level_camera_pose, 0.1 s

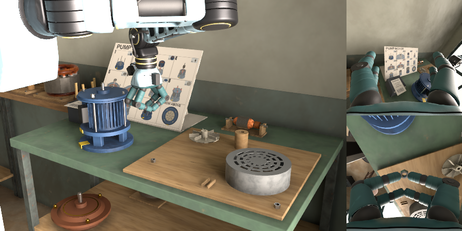R -77 336 1026, 0 100 0, 77 0 64, 10, tips 19 -13 109, 19 13 109, -19 7 108, -19 -7 108. L -515 68 1336, 93 7 35, 36 -31 -88, 112, tips 19 66 131, 19 -66 131, -19 -66 131, -19 66 131. Base. Camera 472, 0 32 95, 100 1 0
R481584507500600500577500564010t500500500i500500500m500500500r500500500 L371517584593507535536469412112t500500500i500500500m500500500r500500500 B500500500

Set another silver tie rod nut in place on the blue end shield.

R478581512499600501562500578007t500501500i500498499m500499499r500501499
